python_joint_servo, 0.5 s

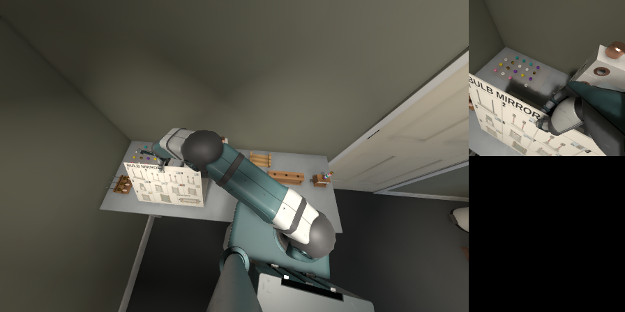R joints -70 62 75 24 75, 253 643 254, -51 31 -80, 86 11 -50, 7, tips 15 35 125, 22 55 126, 4 58 126. Torso joints 875. Base. Head 12 62. Camera 3 187 1028, 46 10 -88, 22 -98 0
arm.servo_j([-1.225, 1.075, 1.312, 0.417, 1.314])
arm.gripper.move(0.007)
arm.move_thumb(0.015, 0.035, 0.125)
arm.move_index(0.022, 0.055, 0.126)
arm.move_middle(0.004, 0.058, 0.126)
torso.move(0.875)
base.move(0.000, 0.000, 0.000)
head.move(0.218, 1.082)

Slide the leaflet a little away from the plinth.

arm.gripper.move(0.000)
arm.move_thumb(0.017, 0.048, 0.120)
arm.move_index(0.020, 0.043, 0.122)
arm.move_middle(0.004, 0.051, 0.124)
base.move(0.000, 0.000, -0.001)
